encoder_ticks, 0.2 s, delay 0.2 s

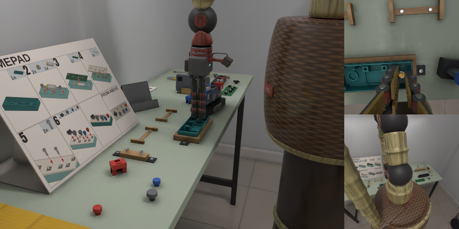R joints 19 21 57 101 -3 1 9, 373 -117 46, 0 0 -100, -42 -91 0, 11. Torso joints 394. Base. Camera 516 805 382, -6 -94 -35, -100 6 0
2263,2289,2699,3192,2012,2057,2150,11,394,0,0,2048

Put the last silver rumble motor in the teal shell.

2263,2182,2649,3280,2044,2128,2117,11,394,0,0,2048
